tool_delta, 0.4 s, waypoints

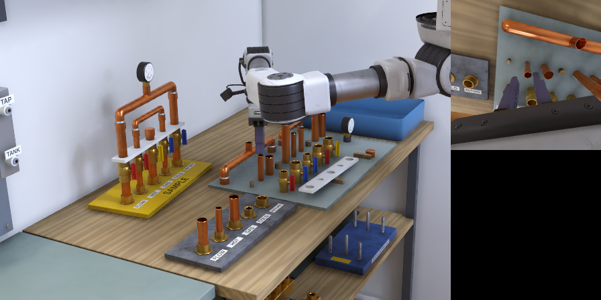R 64 652 1793, 0 100 0, 10 0 100, 27. Base. Camera 756, -1 34 94, 100 4 0

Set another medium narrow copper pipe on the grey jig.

R500504550500500500500 B500500500
